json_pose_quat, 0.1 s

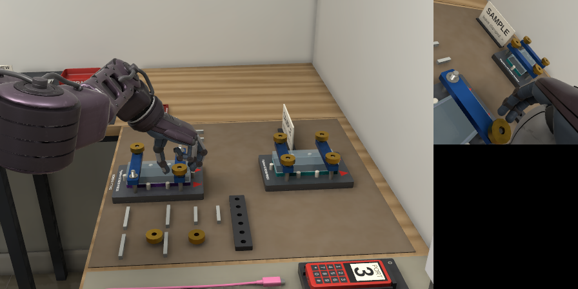R 452 -221 66, 0 0 -100, 99 -13 0, 34, tips 13 16 104, 20 63 105, 5 63 105, -8 33 55, -18 32 50. Base. Camera 191 -968 537, 36 80 -48, 91 -42 -2
{"arm": {"position": [0.452, -0.221, 0.066], "rotation": [0.002, -0.753, -0.659, -0.001], "gripper": 0.034, "thumb": [0.013, 0.016, 0.104], "index": [0.020, 0.063, 0.105], "middle": [0.005, 0.063, 0.105], "ring": [-0.008, 0.033, 0.055], "little": [-0.018, 0.032, 0.050]}, "base": [0.000, 0.000, 0.000]}

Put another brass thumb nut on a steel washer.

{"arm": {"position": [0.449, -0.224, 0.075], "rotation": [0.003, -0.738, -0.675, -0.001], "gripper": 0.036, "thumb": [0.012, 0.016, 0.104], "middle": [0.005, 0.064, 0.105], "ring": [-0.008, 0.033, 0.054], "little": [-0.018, 0.033, 0.049]}}
